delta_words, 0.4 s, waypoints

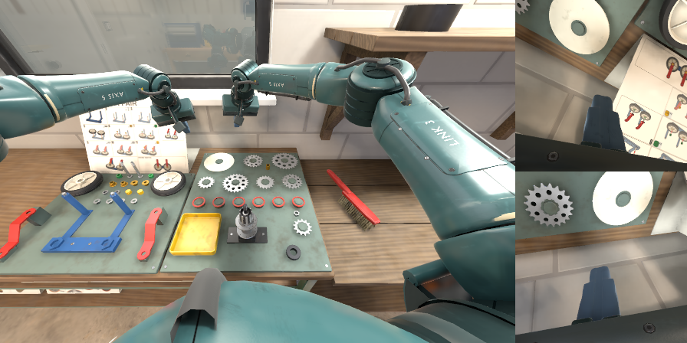R -77 293 593, -23 86 46, -96 -13 -24, 0. L -251 294 548, -2 86 51, -96 12 -25, 0. Base. Head -14 42. Camera 497, 0 67 74, 100 0 0

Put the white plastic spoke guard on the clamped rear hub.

R down 98 L down 97 B500500500
